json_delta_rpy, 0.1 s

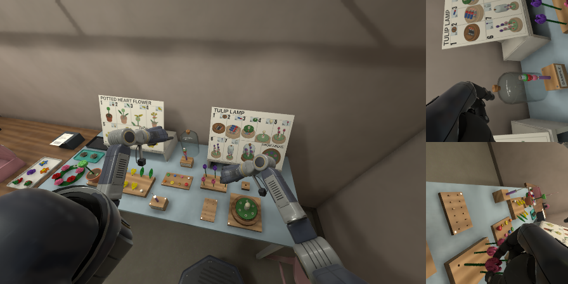R 482 80 933, 35 24 -91, -56 83 0, 8, tips 15 31 124, 15 65 125, 6 44 68, -10 40 60, -21 40 55. L 521 449 1055, 46 44 -77, -69 72 0, 72, tips 15 12 123, 16 -105 124, 6 -44 75, -10 -40 66, -22 -39 60. Base. Camera 111 28 1572, 67 22 -71, 32 -95 0

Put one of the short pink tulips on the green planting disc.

{"right": {"position": {"x": -8.8, "y": -13.9, "z": 11.6}, "rotation": {"roll": -0.3, "pitch": 0.1, "yaw": 0.0}, "grip": 0.00, "middle": {"middle_x": 0.0, "middle_y": 0.0, "middle_z": -1.4}, "ring": {"ring_x": 0.0, "ring_y": 0.5, "ring_z": -1.3}, "little": {"little_x": -0.5, "little_y": 0.9, "little_z": -1.5}}}
